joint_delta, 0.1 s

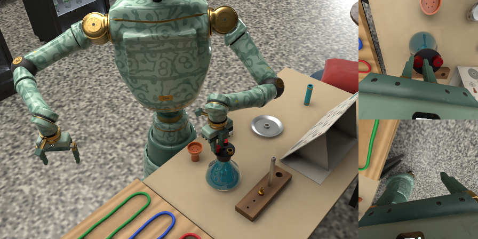R joints 51 68 -59 105 104 -101 64, 415 -390 213, 0 0 -100, 0 -100 0, 110. L joints 38 38 -48 118 104 -138 -35, 379 192 201, 0 1 -100, -57 82 1, 23. Torso joints 388. Base. Camera 1341 94 1213, -75 -3 -67, 1 100 -6

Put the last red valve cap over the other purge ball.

R502500500500502498501500 L486493513498493491496496 T499 B500500500
